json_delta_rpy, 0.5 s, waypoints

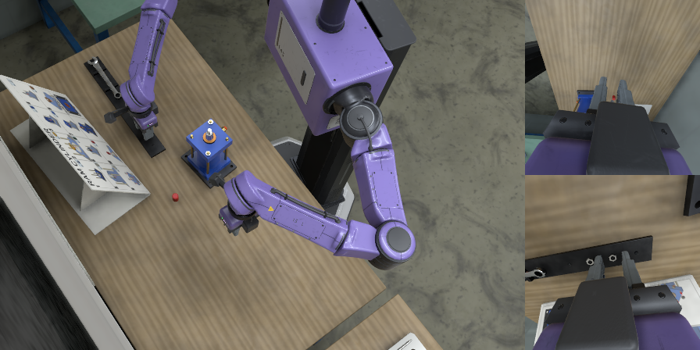R 505 -129 34, 0 0 -100, -21 98 0, 34. L 402 320 261, 0 0 -100, 98 17 0, 22. Base. Camera 667 755 1688, -24 -34 -91, -91 40 9

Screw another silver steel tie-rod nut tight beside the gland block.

{"right": {"position": {"x": 0.1, "y": 0.1, "z": -12.1}, "rotation": {"roll": 0.0, "pitch": -0.1, "yaw": 0.0}}, "left": {"position": {"x": 0.1, "y": 0.1, "z": -0.1}}}
